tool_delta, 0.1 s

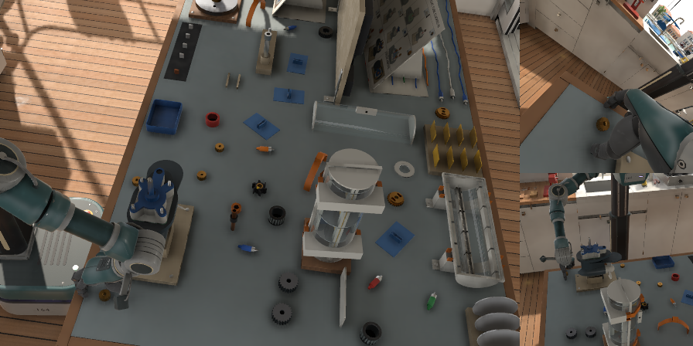R -250 1149 543, 0 100 -1, -99 0 16, 76, tips 15 4 124, 24 90 125, 7 99 124, -10 41 66, -21 39 59. Camera 1163, 7 78 62, 100 -9 0

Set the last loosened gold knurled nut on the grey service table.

R500500467500500488494t500501500i500497501m499494502r500500500l500500500
